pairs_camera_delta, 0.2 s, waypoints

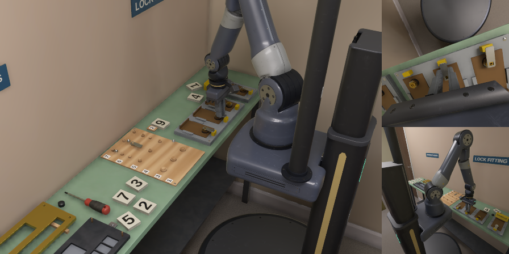R 113 -55 1790, 9 81 58, -53 53 -66, 15. Base. Camera 1008, 2 -82 -57

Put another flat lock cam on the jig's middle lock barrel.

position x=+0 y=-1 z=+1 rotation rx=-2.7 ry=-0.4 rz=+1.3 grip=-15 | base forward=+0 left=+0 turn_left=+0.1
